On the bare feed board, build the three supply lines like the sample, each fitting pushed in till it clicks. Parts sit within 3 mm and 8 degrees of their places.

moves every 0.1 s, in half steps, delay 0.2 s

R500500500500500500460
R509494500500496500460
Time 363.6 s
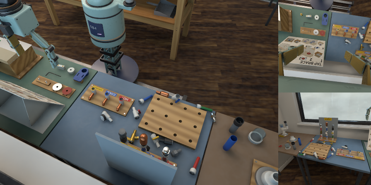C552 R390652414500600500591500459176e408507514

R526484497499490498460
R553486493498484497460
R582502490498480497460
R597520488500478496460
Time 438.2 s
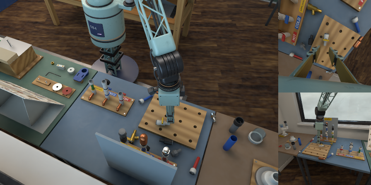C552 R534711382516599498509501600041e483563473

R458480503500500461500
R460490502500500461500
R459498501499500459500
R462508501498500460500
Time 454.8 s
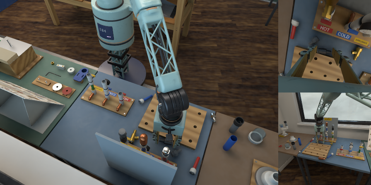C552 R529732357501600500403501523073e494584451

R500504500
hold
R500500500498500501460
R500498500498500501460
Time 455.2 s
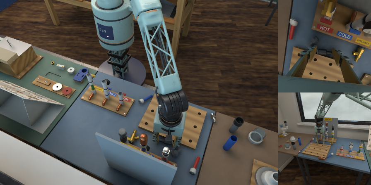C552 R529734357501600500403501523073e495585450

R500498500500500500460
R500500500500500500460
R500500500500500500490
R500500500500500500490
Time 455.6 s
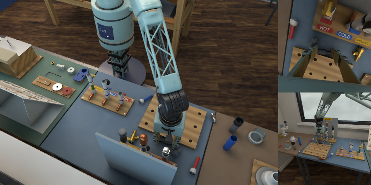C552 R529734357501600500403501523065e495585451

R500500500500500500490
R500500500
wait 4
R500492500
R498480501
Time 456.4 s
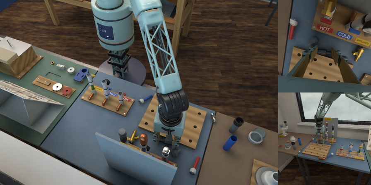C552 R529734357501600499403501523064e495585451

R495454507
R490438519
R478442547
R468460573
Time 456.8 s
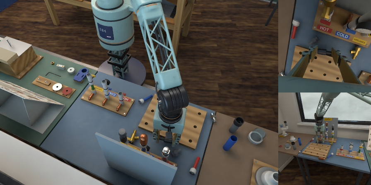C552 R529727358501600499403501523064e494581452

R460482587
R460498587
R467522574
R474536559
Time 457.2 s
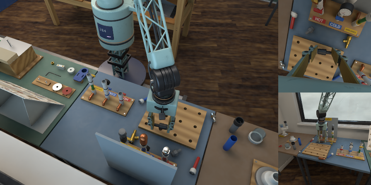C552 R523720371502600497403502523064e490562461

R487540533
R495532512
R500520500
R502510499500500500515
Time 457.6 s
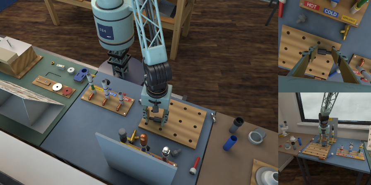C552 R517726384501600498403502523064e489557463

R502504499
R500502500
hold
hold
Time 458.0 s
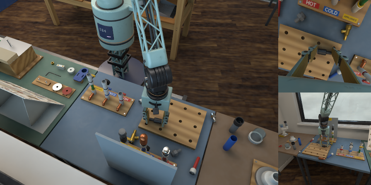C552 R517729384501600499403501523074e489559462

hold
hold
hold
hold
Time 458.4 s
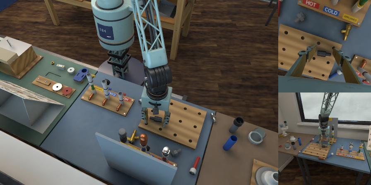C552 R517729384501600499403501523080e489559462

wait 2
R500494500
R500486500
R500468500
R500454500501502502463
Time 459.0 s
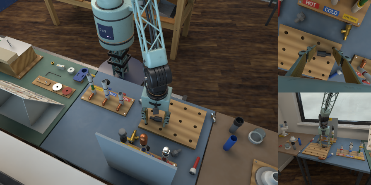C552 R517729384501600499403501523080e489559462

R500454500496514509500
R503468501491526517500
R507478500487532521500
R506482499486536524500
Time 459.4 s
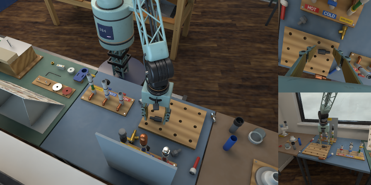C552 R517720384499600498404499527076e489554466

R507484500485538527500
R509488500485540527500
R512490500484542528500
R511492499483544531500
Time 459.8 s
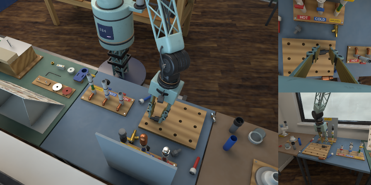C552 R518716384482598491415489551043e498552470

R512494500484544532500
R510496501483544531500
R510498501483544531500
R511500503483544531500
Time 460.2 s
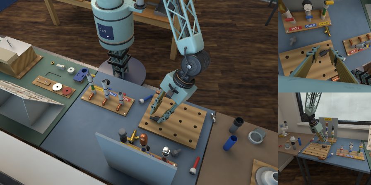C552 R520714384461591490438482577043e510560471

R510506501484544532500
R508508502484544532500
R508510502484542532500
R506512503483542531500
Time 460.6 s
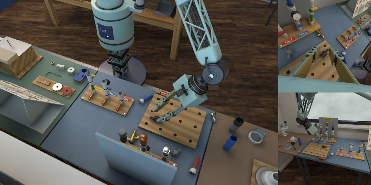C552 R522713384441580496471483594043e522575468

R505514501484538528500
R502516503487534526500
R500518504491526521500
R499518503494520517500
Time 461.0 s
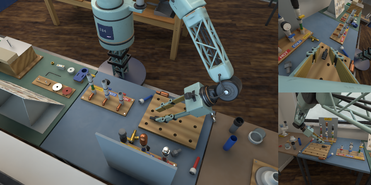C552 R524715385427568508504492600043e529598463

R498514501494514513500
R498512501496510509500
hold
hold
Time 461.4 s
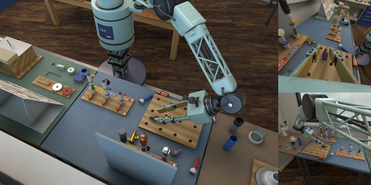C552 R524717385422561517519498598043e531615459

hold
hold
R499514505
R497526511499500503500
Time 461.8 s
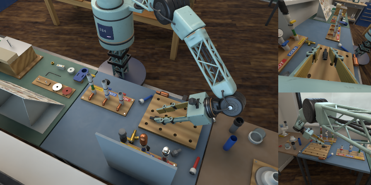C552 R524718385421559518523500597043e532619459

R495536512
R494538510
R494534506
R495526503500500500500
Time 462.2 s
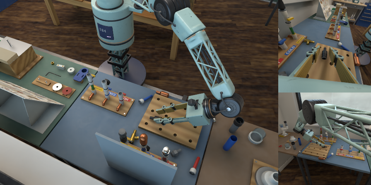C552 R523723387420557518522500597043e532621459

R496516500
R497510499
hold
hold
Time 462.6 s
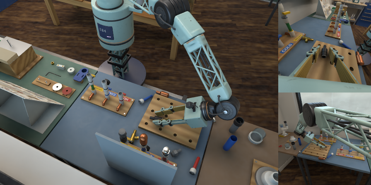C552 R522729388420557518522501597043e532624459

R500498500500500500460
R500500500500500500460
R500500500500500500460
R500500500500500500460
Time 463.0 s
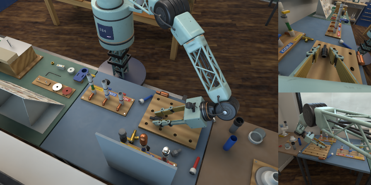C552 R522729388420557518522501597043e532624458

hold
hold
hold
hold
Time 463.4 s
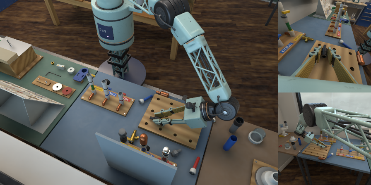C552 R522729388420557518522501597027e532624458

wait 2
R500492500
R498482501
R498458504499500494500
R493440504500498488500
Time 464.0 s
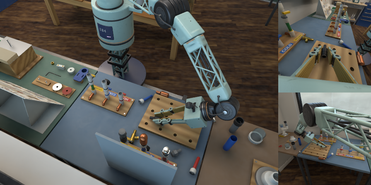C552 R522728388420557518522501597027e532624458

R483438510501498481500
R470454512499498478500
R463462519500498475500
R463462519499498473500
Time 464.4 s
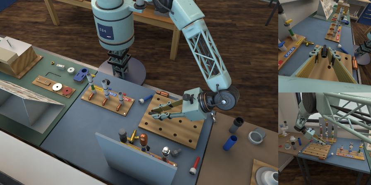C552 R520719389423562516520500598027e529606460

R459460521500498472500
R449460524500498472500
R444462527500498472500
R441460529501498469500
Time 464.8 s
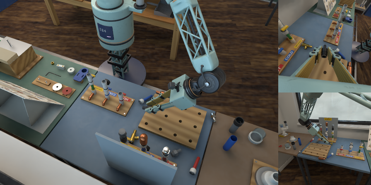C552 R510710394436576512516498599027e518578465

R433458532500498468500
R426456535500498468500
R421456538501496465500
R415456541501496462500
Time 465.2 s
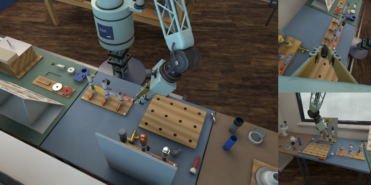C552 R496702400454588509512496599027e501552472

R407454544501496462500
R404454546501494462500
R404456546501494462500
R407462544501496462500
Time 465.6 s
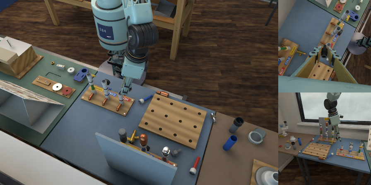C552 R478692410478597507507495600027e477529483

R413466541501496465500
R416470539502494467500
R421472538502494467500
R421476536502494467500
